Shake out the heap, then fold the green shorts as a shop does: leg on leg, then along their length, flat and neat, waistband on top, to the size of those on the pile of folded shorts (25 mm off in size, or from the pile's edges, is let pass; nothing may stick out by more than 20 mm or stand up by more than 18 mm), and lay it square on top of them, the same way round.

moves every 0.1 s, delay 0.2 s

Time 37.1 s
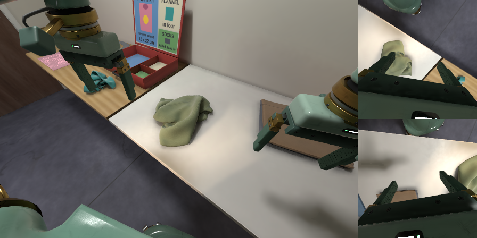C549 R556564279500600500406500533110e620517245 L458552316501600500405500532110e390515299 E519549

hold
B501503498
B503512493
R499500500 L499500500 B505523486
B508533479
B511542472
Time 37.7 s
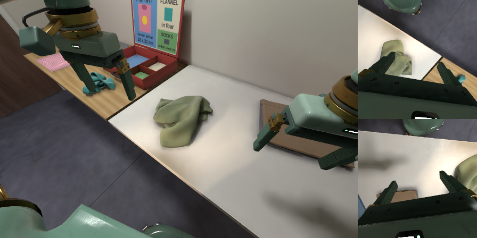C549 R556564279499600500406499533110e620517245 L458552316500600501405500532110e389515299 E519549

B514550467
B516557464
B516561462
R499499500 B517563460
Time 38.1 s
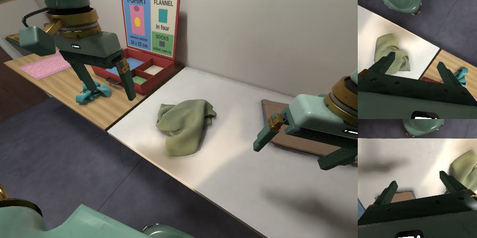C549 R556564279499600500406499533110e620517245 L458552316500600500405500532110e390515299 E519549

B517562460
B516559462
B515555465
B513549469
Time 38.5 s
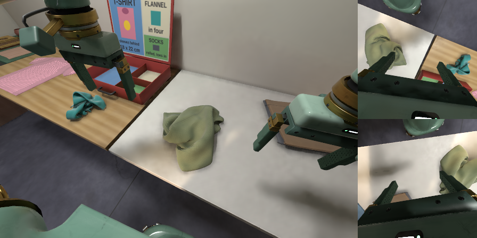C549 R556564279500600500406500533110e620517245 L458552316501600500405500532110e390515299 E519549

B510540475
B507530481
B505519488
B502508495
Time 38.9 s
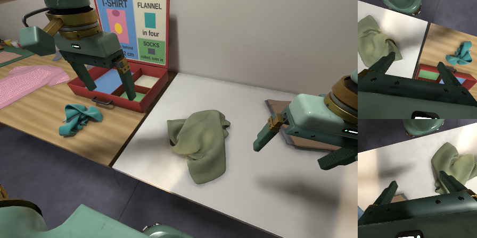C549 R556564279500600500406500533110e620517245 L458552316501600500405501532110e390515299 E519549

hold
hold
hold
hold
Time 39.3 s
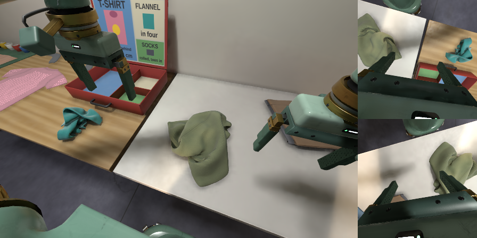C549 R556564279499600500406499533110e620517245 L458552316501600500405500532110e390515299 E519549

hold
hold
hold
hold
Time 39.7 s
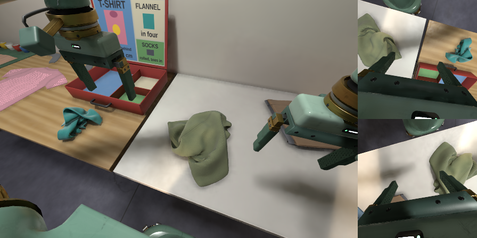C549 R556564279500600500406500533110e620517245 L458552316501600500405500532110e390515299 E519549

E498500
E481501
E454502
E430503
E422503
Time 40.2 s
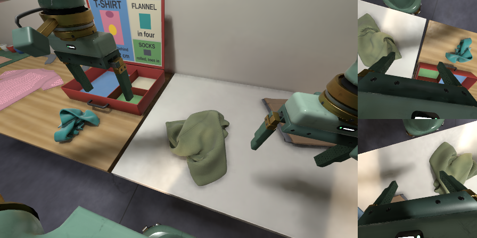C549 R553564283500600500404500526110e619517254 L452552313501600500403500525110e385515291 E515549

E436503
hold
hold
hold
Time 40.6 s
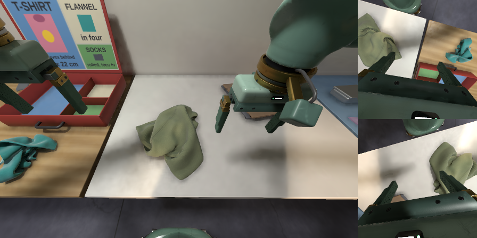C550 R536563296500600500400500498110e607517286 L431552296500600501400500497110e373514256 E498550

hold
hold
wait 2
R498503507500501500500
R496506516500501500495
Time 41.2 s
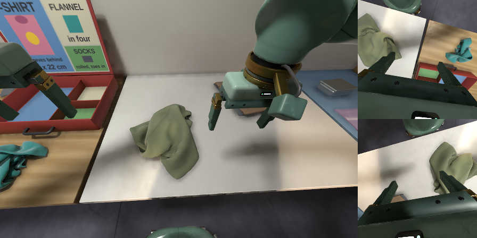C550 R535563296500600500400500496110e606517288 L429552295500600501400500495110e372514254 E497550

R493510526500502500500
R492512533500503500497
R491514536501503500500
R491514537501503500497
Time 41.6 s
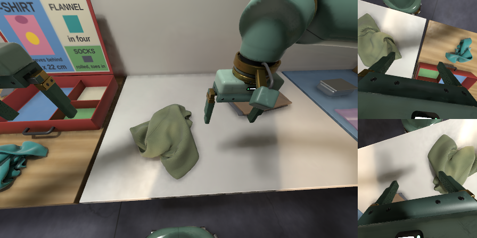C550 R532568307500600499400500499102e603518292 L429552295500600501400500495110e372514254 E497550

R490514537501503500500
R490514536501503500497
R491514537501503500500
R491513537501503500497
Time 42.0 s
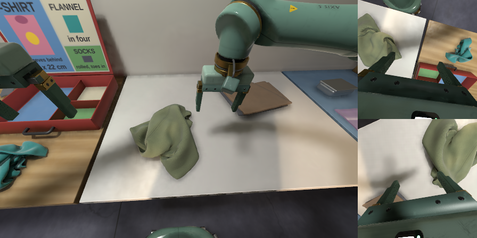C550 R528574323500600499400500504096e595521297 L429552295500600501400500495110e372514254 E497550

R491514536501503500500
R490513537501503500497
R490514537501503500500
R491513536501503501500
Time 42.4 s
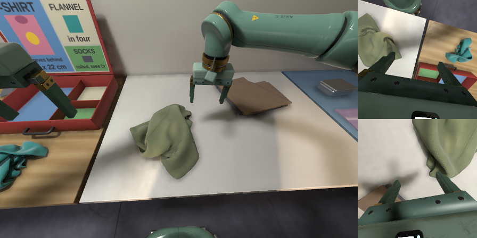C550 R524580340501600499400501509090e585524302 L429552295500600501400500495110e372514254 E497550

R493511529502502501500
R495507520502502500500
R497503511
R498500504501500500497
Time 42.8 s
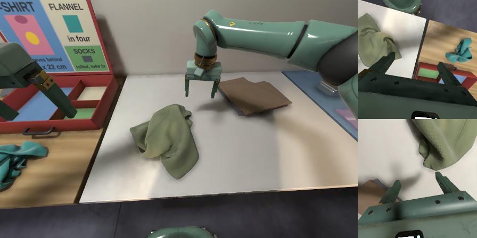C550 R521586352500600499401500513090e576528305 L429552295500600501400500495110e372514254 E497550

R500499500501500500497
hold
hold
hold
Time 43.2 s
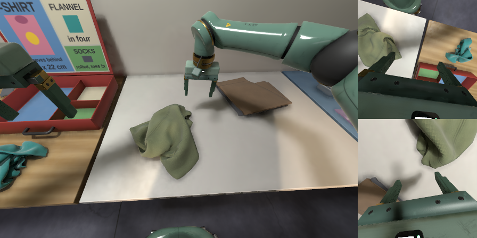C550 R521586353500600500401500513087e575528305 L429552295500600501400500495110e372514254 E497550

hold
hold
R500499499
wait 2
R489500497
R477502495500500500496
R467506492
R464511491500500500496
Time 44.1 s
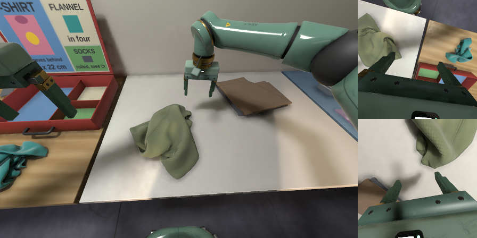C550 R517586352500600500401500513086e571528306 L429552295500600501400500495110e372514254 E497550

R470516493
R480520495
R490526497
R496531498
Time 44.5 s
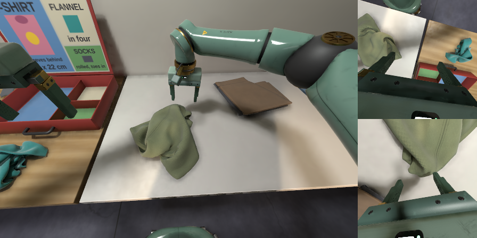C550 R504592350501600500401501513079e562532307 L429552295500600501400500495110e372514254 E497550

R499529499
R500522499
R500512499
hold
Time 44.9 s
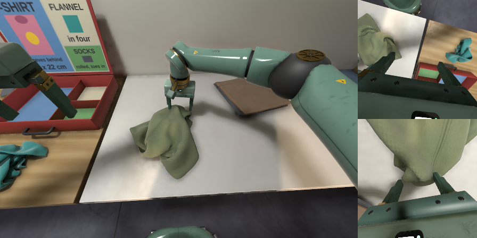C550 R502604349501600500401501513079e560539307 L429552295500600501400500495110e372514254 E497550

hold
R501499500500500500482
Re502504500
hold
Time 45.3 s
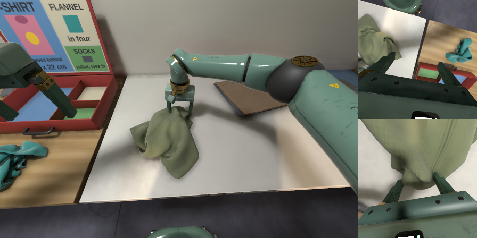C550 R502606349500600500401500513079e560540307 L429552295500600501400500495110e372514254 E497550

hold
hold
R500500499500500500481
hold
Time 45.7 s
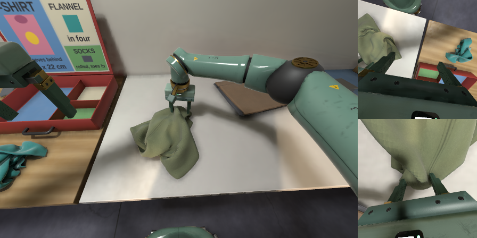C550 R502606349500600500401500513061e561541307 L429551295500600501400500495110e372514254 E497550

hold
hold
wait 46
R500499500500500500490
R500499500500500500490
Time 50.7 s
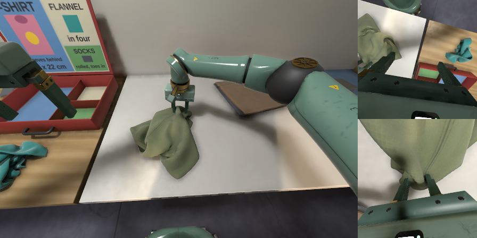C550 R502606349500600500401500513042e561541307 L429551295500600501400500495110e372514254 E497550

R500499499500500500490
hold
hold
hold
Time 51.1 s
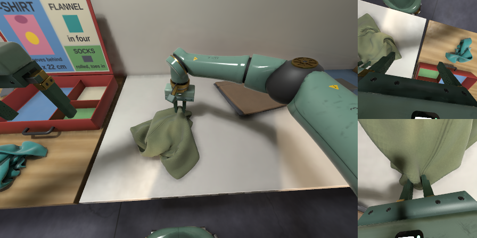C550 R502606349500600500401500513022e561541307 L429551295500600501400500495110e372514254 E497550

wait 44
R501500500500500500490
R501500500500500500490
R500500500500500500493
R500500499500500500494
hold
hold
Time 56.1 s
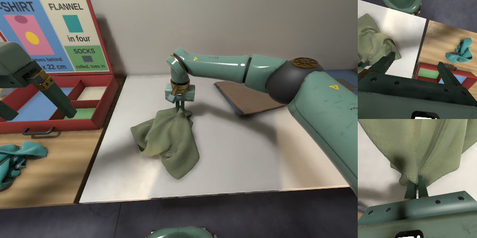C550 R502606349500600500401500513007e561541307 L429551295500600501400500495110e372514254 E497550

R500499500
hold
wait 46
R500491499502500500500
R500480498503501500500
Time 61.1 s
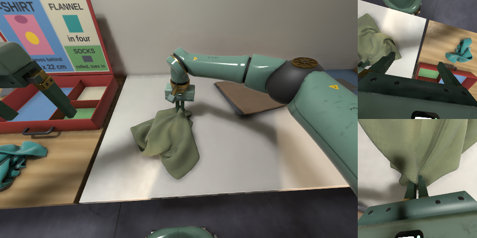C550 R502606349500600500401500513007e561541307 L429551295500600501400500495110e372514254 E497550

R500469497505502501500
R499461496506503501500
R499457496506503501500
R498457496506502500500
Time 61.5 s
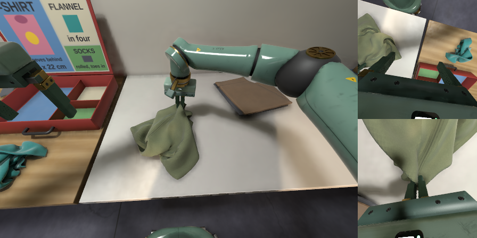C550 R502594348499600507401498516006e564533307 L429551295500600501400500495110e372514254 E497550

R499457496506502500500
R499456497506503501500
R499457497507503501500
R499457497508502501500
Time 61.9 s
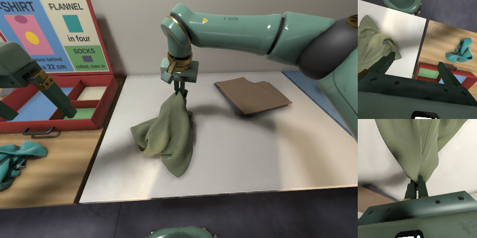C550 R501575347499599516402496519006e567522305 L429551295500600500400500495110e372514254 E497550

R499456498510502501500e504479493
R499456499511502501500e504479492
R500457498512501501500
R499456498513501501500
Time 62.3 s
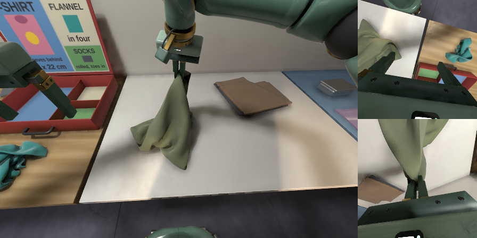C550 R501556346498595531403491521006e568512302 L429551295500600500400500495110e372514254 E497550

R499456499513501502500
R499455499512501502500
R500455498512501501500
R499455498513502501500
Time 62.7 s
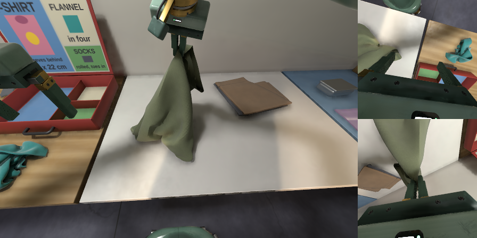C550 R500537346497587548403485520006e570501297 L429552295500600500400500495110e372514254 E497550

R499455498513502502500
R499455498513501502500
R500455499513501501500e498484488
R500454498513501501500
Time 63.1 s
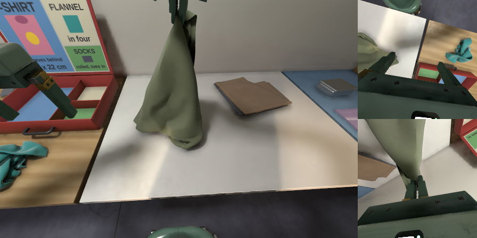C550 R500517345496576564404479519006e570492290 L429552295500600500400500495110e372514254 E497550

R499454498513501502500
R499455498512501502500
R500463498510501501500
R500473499508501501500
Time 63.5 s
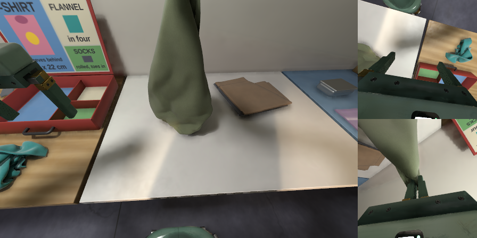C550 R500498345496563577405474516006e569485285 L429552295500600500400500495110e372514254 E497550

R500486499
hold
hold
R500499499501500500500
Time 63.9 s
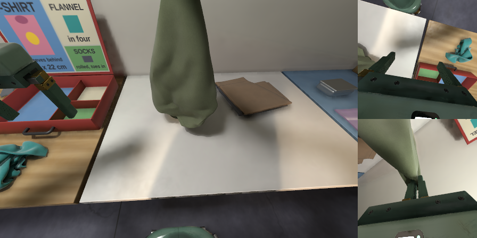C550 R500491344496558581405472515006e568483282 L429552295500600500400500495110e372514254 E497550

hold
hold
hold
E502488
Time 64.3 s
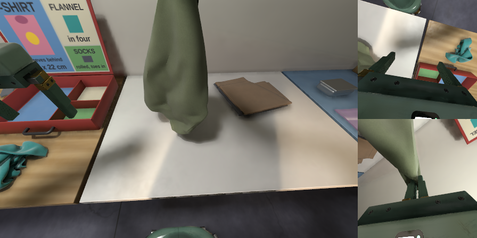C550 R500491344496557582405472515006e568483282 L429552295500600501400500495110e372514254 E497550

E505462
E508432
E510413
E509414
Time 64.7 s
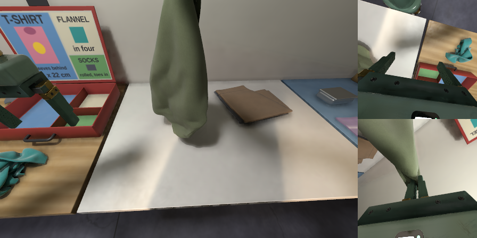C542 R502494343498557582406472517006e569485280 L430554295500600501400500497110e373517255 E498542

E507438
hold
hold
hold
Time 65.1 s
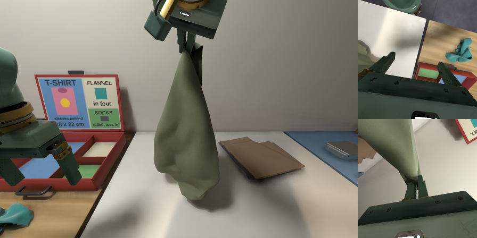C525 R506500341500557582406472520006e571492276 L433561296500600500400500500110e374523258 E500525

hold
hold
hold
hold
